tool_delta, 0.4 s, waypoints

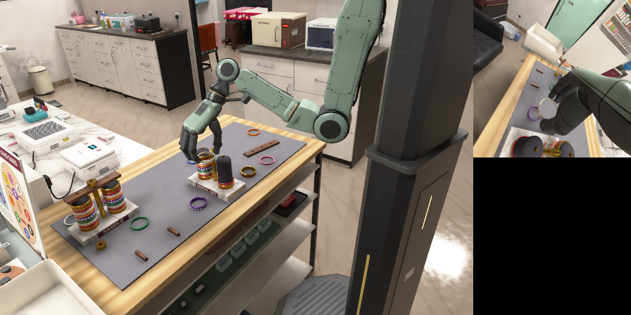R -135 523 909, -1 100 0, -80 -1 -60, 54, tips 19 16 148, 27 89 150, 5 88 150, -16 83 145. Base. Camera 723, -4 51 86, 100 7 0

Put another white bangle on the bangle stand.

R483428499502501477485t499505500i500497500m500499499r500501500 B500500500
